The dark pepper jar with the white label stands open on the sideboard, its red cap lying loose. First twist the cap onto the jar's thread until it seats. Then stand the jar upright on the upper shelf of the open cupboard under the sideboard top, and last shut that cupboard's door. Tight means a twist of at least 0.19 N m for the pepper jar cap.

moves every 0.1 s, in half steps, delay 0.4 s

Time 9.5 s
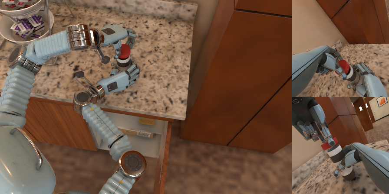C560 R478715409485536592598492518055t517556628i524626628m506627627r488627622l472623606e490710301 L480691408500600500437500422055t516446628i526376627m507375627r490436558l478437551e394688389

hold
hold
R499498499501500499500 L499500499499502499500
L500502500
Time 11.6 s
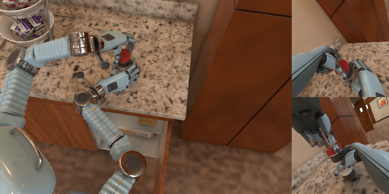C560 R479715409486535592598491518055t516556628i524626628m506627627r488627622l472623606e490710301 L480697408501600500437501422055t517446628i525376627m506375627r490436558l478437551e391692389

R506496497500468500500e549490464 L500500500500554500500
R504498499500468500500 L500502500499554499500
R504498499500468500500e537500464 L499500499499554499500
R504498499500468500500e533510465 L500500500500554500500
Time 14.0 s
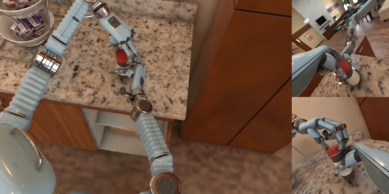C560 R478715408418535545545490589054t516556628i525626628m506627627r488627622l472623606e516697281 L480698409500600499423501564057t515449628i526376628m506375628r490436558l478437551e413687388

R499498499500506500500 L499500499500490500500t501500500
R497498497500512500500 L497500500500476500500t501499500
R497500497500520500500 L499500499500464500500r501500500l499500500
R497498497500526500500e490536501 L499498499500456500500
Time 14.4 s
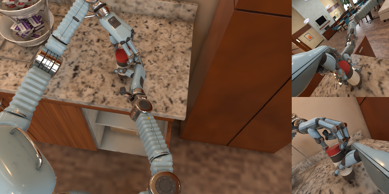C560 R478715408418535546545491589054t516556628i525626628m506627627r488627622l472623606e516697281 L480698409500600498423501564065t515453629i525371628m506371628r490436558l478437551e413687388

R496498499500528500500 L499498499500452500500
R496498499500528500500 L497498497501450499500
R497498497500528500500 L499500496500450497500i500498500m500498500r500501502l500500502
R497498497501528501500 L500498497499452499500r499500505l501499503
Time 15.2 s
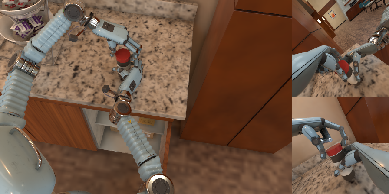C560 R478715409438536570572491569054t516556628i525626628m506627628r489627622l472623606e511709283 L480698408500600499400500510065t516452629i525370628m506370628r491436559l477438552e390695389

R496500499501530501500e461508532 L500498497499452499500r500500503l501500502
R494500500500528500500 L500500497500450500500r500500503l501500502
R497498500500528500500 L500498497500450500500t500501500l501500502
R497498500500528500500 L500498497500454500500r500500502
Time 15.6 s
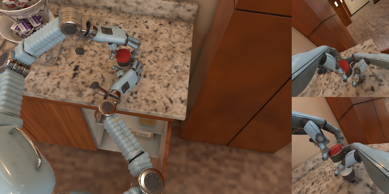C560 R479715409455536582585491551054t516556628i525626628m506627628r489627622l472623606e505713288 L480698408500600499404500471067t516453628i525370628m507369627r491437567l479439560e382693388

R494500500500526500500 L501498496500458500500
R494500500500518500500e471488525 L503500497500468500500
R499498499500512500500 L501500499501480501500
L500500497501490501500
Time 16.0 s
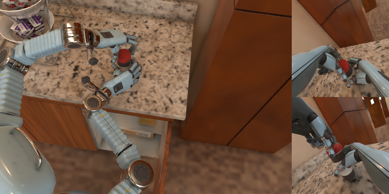C560 R479715409474535590595491531054t516556628i525626628m506627628r489627622l472623606e496715295 L480698408501600499422500438068t516453628i525370628m507368627r491437570l479440562e383690388

hold
R499498499
L500498500
Lt500494500i500505499m500506500
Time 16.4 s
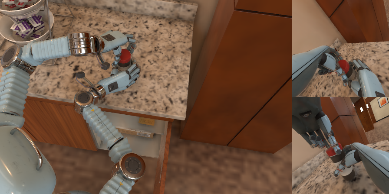C560 R479715410486536592598491519054t516556628i525626628m506627628r489627622l472623606e489714300 L480698408501600500437501422068t516453628i525370628m507368627r491437571l479440563e389689389

Lt500488499i500511499m500512500
Lt500491500i500505500m500507501
Lt500498500i500500501m500501500r500500499l501500499
Lt500494500i499505500m500504499r500500496l501500497
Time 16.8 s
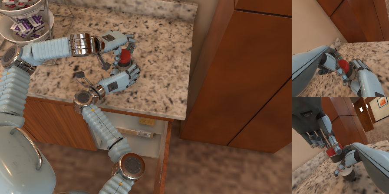C560 R479715410486536592598491519054t516556628i525626628m506627628r489627622l472623606e489714300 L480698408501600500437501422068t516453628i525370628m507369627r491437571l479440563e389689389

Lt500488500i499510500m500509499l501500496
Re501492501 Lr500500496
R499498499501500499500 Lt501484500i499512500m500511499r499500496l501500496
R501498499e507486501 L500500497500502500500t501485499r499500496
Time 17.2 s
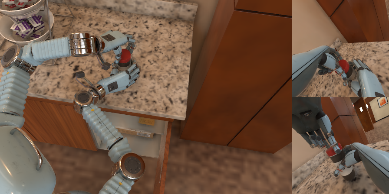C560 R479715410485536592598491519054t516556628i524626628m506627628r489627622l472623606e489714300 L480698408501600500437501422058t516448628i526373628m507373628r491437571l480440562e389688389

R501498499500494500500 L500500497500510500500m500511498r499500496l501500497
R501498499500488500500 L500498500500520500500i499512499r500500496l500500497
R501498499499480499500 L500500500499534501500
R503498497500474497500 L499500499497546500500r500500496l500500497
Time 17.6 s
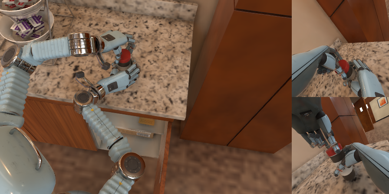C560 R479715410485535592598491519054t516556628i524626628m506627628r489627622l472623606e489713300 L480698408501600500437501422055t516445628i525374627m507374627r491437565l480439557e389688389

R503498497501470499500 L499500499499552499500
R504498499500468500500e547492465 L499500499500552500500m500511499r499499498l500499497
R504498499500468500500 L499500501500552500500
R504498499500470500500 L500498500500554497500r499498499l500499498
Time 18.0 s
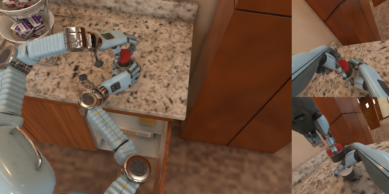C560 R479715410475536590595491530054t516556628i524626628m506627628r489627622l472623606e494712298 L480698408500600499423500437055t516446628i525375627m507375627r491437561l479439554e385689389

R504500499500470500500t501512499 L500500500501554499500
R503498500500468500500e536478471 L500498500500554500500
R503498500500468500500 L501498499500554500500
R503500500499468499500 L501500499500554500500
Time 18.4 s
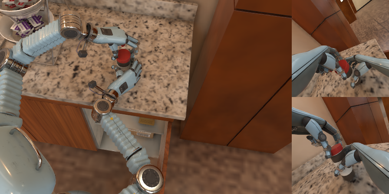C560 R478715409455535582585491551054t516556628i524626628m506627628r489627622l472623606e504711290 L480698408500600499404500472055t516446628i525375627m507375627r490437559l478438551e381691388

R501500499497468500500 L501500499500554500500
R503498500499470501500 L501498499500554500500
R501500501500470500500 L503498497503552500500
R500500500500472500500 L503498497503550500500
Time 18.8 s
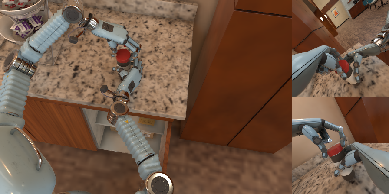C560 R478715409437535569571490570055t516555628i525626628m506627628r489627622l472623606e511708284 L479698409500600499401500514055t516446628i525375627m507375627r490436558l478438551e388694389

R501498499499478501500 L501498496500538500500
R500498500499486501500 L500496494500524500500
L499496496501512501500
R503500500499498499500
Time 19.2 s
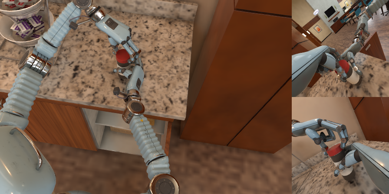C560 R478715408423535552553490584054t517555628i524625627m506627628r489627622l472623606e515701281 L480699409500600499414500551055t517446628i525375627m506375628r490436558l478438551e402691389

R503500500
hold
L497498497500502503500
R503500500499498501500 L497498497499506501500
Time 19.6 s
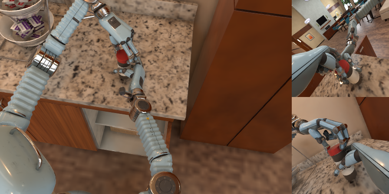C560 R478715408418535546545491589052t517556628i524622627m506625628r489627622l472623606e516697281 L480698409500600499423501564055t517446628i525375627m506375628r490436558l478438551e411687388

R503500500499494501500 L497498497500510500500
R503502500499490501500 L497500497501516501500
R504500501499488501500 L497500497501520501500
R508500500500490500500i500495500r499496500l501498500 L499498499500518503500
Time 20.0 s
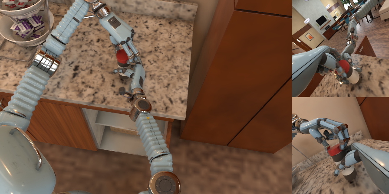C560 R478715408418536545545490589052t517556628i524622627m506625628r489627622l472623606e516696281 L480698409500600499423501564055t517446628i525375627m506375628r490436558l478438551e412686388

Rt500510500i500497500m500497500 L497498497501512504500
R507500499499498501500t500508500i500498500l501497501
Rt500506500i500499500m500498500r500496500 Lt499485499r500499499
Rt499505499
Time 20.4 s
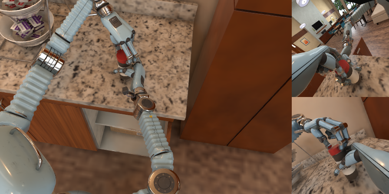C560 R477715408415535539538490592048t517557628i524619627m506623628r489627622l472625606e515694283 L480698409501600498431502573055t517446628i525375627m506375628r490436558l478438551e417683387

Rm500499500
Rt499507499 Lt499489500i500509500m500508499
Lt500496500i500503500m500503500
Lt500501500i500499500m500499500
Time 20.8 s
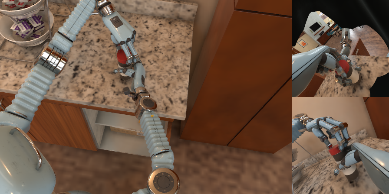C560 R477715408415535538537490592046t518558629i524619627m506622628r488626622l472624606e515693283 L481698409501600499433501575055t516446628i525375627m506375628r490435557l478438551e420680386

Rt499507500 Lt500503500i500497500m500497500
Lt500505500i500495500m500496500
L496500499501502501500t500508500i500493500m501494500r500500504l501502504
Rt499515497i500488499m500487499 Lt500506500i500497500r500501505l501501507
Rt498512497i500490499m500489499r501498500l501499500 Lm502497499r500502510l501501505
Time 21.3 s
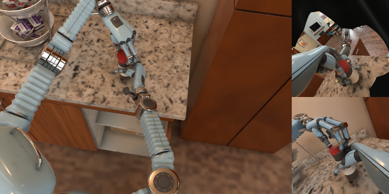C560 R477715408415536538537490592047t517557628i524619627m506623628r488626622l472624606e515693283 L481698409500600499433501575057t516446628i525373627m506374628r490435557l478438550e420680386

Rt498509498i500493500m500491500r501499500 L499498499i501501500r500500506l501500508
Rt499508499i500495500m500493499r501498500 Lm500501500r500500503
Rt500508499i500496500m500494499r500499500l502499500 Lr500500503l501500505
Rt500507499 Lm499502500r500500503
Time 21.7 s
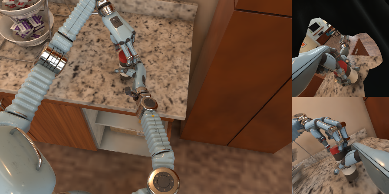C560 R478715408414535538537491593043t517560629i524618627m506621628r488626622l472624606e515693283 L480698409500600499434501575071t516454628i525367627m506367628r490436560l478439554e420680386

Rr500499500
Rt500507499 Lr500500503
L500490500
R500498497t499506499 L499478499m500501500
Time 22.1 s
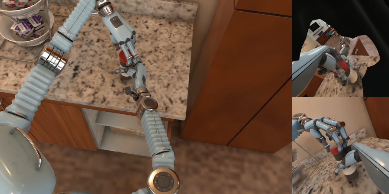C560 R478715408414535538537491593044t516559628i525618628m507620629r489627622l472625606e515693283 L480698409500600499434500576071t516455628i526368627m507366627r491437567l479440562e420680386

R500496492m500495498r500499500 L497456494500498500500
R497496483l501499500 L496436490500496500500e492450494
R496492462501500499500i500496500 L493418482500490500500e476458498
R495488438504500499500m499494499 L490408473500484500500e470472504
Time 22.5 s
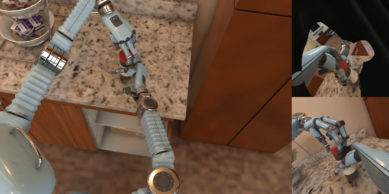C560 R478715408414535537537491593044t517559627i525619627m507620629r488628622l472625606e515693283 L480697409500600499434501575071t516455628i526368627m507367627r491437571l479440563e421679385

R491486414506502500500 L489412466500482500500e462482507
R490484395 L486422466500482500500
R489482388506500500500 L489444474500486500500
R489484388507498501500 L493466484499492499500
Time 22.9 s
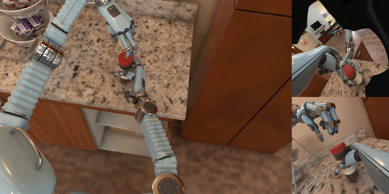C560 R478714402415535538537490592045t516559627i525619627m507621628r488628622l472626606e518693279 L479682406499600499430500572071t516455628i526368627m507368627r491437571l479440563e419670385

R487490392504498501500e521520404 L499486493499496499500
R487500398504498501500e512518410
R486524411504498501500e501536418 L499498499
R485552428503500500500
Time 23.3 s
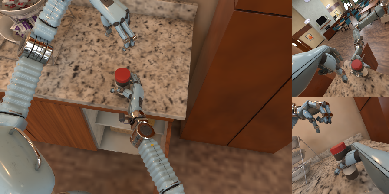C560 R476711379416534542539486591045t516559627i525619628m506621629r488628622l472626606e526699260 L476667400499600500422500563071t516455628i526368627m507368627r491437571l479440563e412666385

R485578447500502500500
R483596466500504500500
R485604484500508500500
R490606498499516499500e441604482
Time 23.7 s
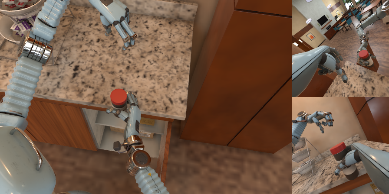C560 R473714358416532543540484590045t516559627i525619628m506621629r488628622l472626606e529706239 L476666399500600499422500562071t516455628i526368627m507368627r491437571l479440563e411666386

R491608511497520500500e428606492
R490606521497522500500e415604499
R493596524499522499500e415588505
R496580521499518499500
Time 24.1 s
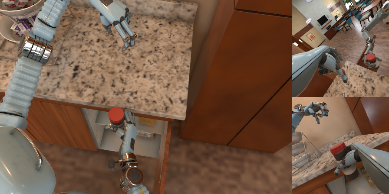C560 R471735353419533548546484587045t516559627i525619628m506621629r488628622l472626606e521726229 L476666399500600499422500562071t516455628i526368627m507368627r491437571l479440563e411666386

R497556517497512500500
R498532510497508500500
R499514504
hold
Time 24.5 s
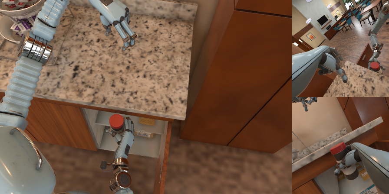C560 R469758358428534560559485579045t516559627i525619628m506621629r488628622l472626606e503748229 L476666400500600499422500562071t516455628i526368627m507368627r491437571l479440563e411666386

hold
hold
R500506500e489516497 L500508500e506512503
R500520500t501506499m500494498l500499501e475540494 L501522501499500501500e513532504
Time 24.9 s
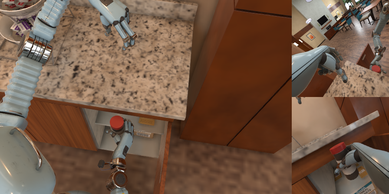C560 R469764360431535563562486577045t516559627i525619628m506621629r488628622l472626606e495755230 L476666399500600499422500562071t516455628i526368627m507368627r491437571l479440563e411666386

R500536500e470556493 L504538501e517550509
R501544499e472562494 L503546500e514562511
R500552497500500500500e469564494 L500552500e505566514
R499550499e475560497 L500552500e501560513
R500542500500502500500e484554498 L500544500e503552511
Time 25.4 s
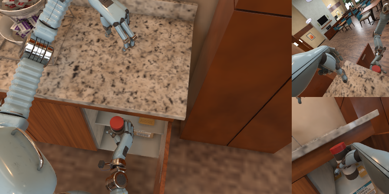C560 R469767360431535563562486577045t516559627i525619628m506621629r488628622l472626606e492759229 L476668400500600499421500562071t516455628i526368627m507368627r491437571l479440563e412670386

R500538500e489550500 L500538500e503548511
R500538500e489550500 L499538499e503546511
R499538499e489550500 L499538499e503548511
R499540499e487550498 L499540499e503550511
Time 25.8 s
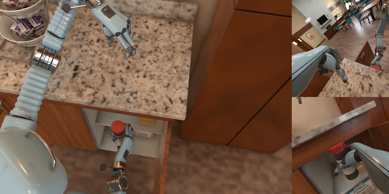C560 R469778360431535563562486577044t517559627i525619627m506621628r488628622l472626606e486773228 L477680400499600499421500562071t516455628i526368627m507368627r491437571l479440563e414684389

R500540500e486550500 L500540497e501548513
R500536500e487550501 L499538499e501546513
R499536499e486550500 L497536497e503546511
R501534499e484550501 L497532497e503544511
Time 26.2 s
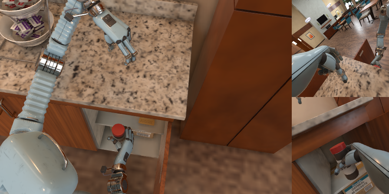C560 R469787360431535563563486576044t517559627i525619627m506621628r488628622l472626606e484784228 L477689400499600499421500562071t516455628i526368627m507368627r491437571l479440563e414695392

R500526500e484550501 L497524497e506538511
R499512499e483534503 L496512496e504524507
R499500499501500499500e487512501 L496500496
R499496499e494500500 L497496497501500499500
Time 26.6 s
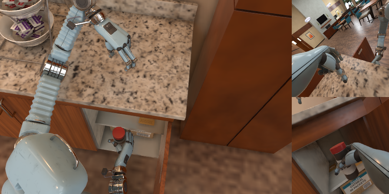C560 R469796360431535563563486576044t517559627i525619627m506621628r488628622l472626606e481795228 L477698400499600499421500562071t516455628i526368627m507368627r491437571l479440563e414706394

Rt499505500l501499500e497498500
hold
hold
R503506514t499507499r501498500l501498500
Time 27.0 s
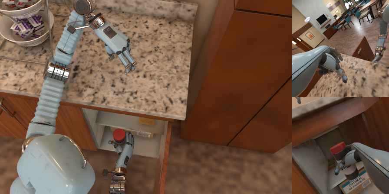C560 R469799360431535563563486576044t517559627i525619627m506621628r488628622l472626606e477802228 L476701399499600499422500562071t516455628i526368627m507368627r491437571l479440563e415711396

R507514533i500495500m500493499r501497500
R512524558499498499500t500508499 L500500500
R515532581
R517538595r500498500
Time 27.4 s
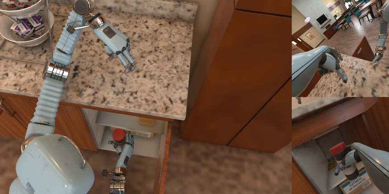C560 R469799360431535564563486576045t516559628i525619628m506621628r488628622l472626606e477802228 L476701400500600499421500562071t516455628i526368627m507368627r491437571l479440563e415711396

R517540598t500507499
R519540599r500499500
R519540596500500497500
R515540586
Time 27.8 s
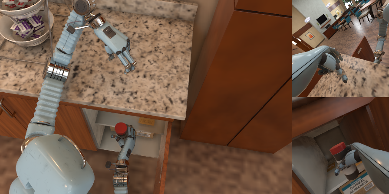C560 R471804372430535563562486577045t516558627i525618628m506620628r489627622l472626606e480802240 L476701400500600499421500562071t516455628i526368627m507368627r491437571l479440563e415711396

R513542574m500494499l500499501
R509542555t500506500i500496500
R504542538r500499500
R503536523l501499500
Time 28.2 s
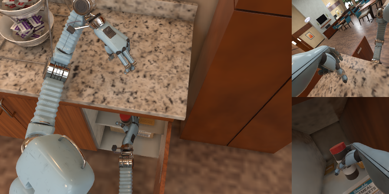C560 R476814394430535562561485578044t516559627i525618628m506621628r489627622l472626606e484798263 L476701400500600499421500562071t516455628i526368627m507368627r491437571l479440563e415711396

R503526511r500498500
R501516504t500507499i499495499
R500508500l500498500
hold
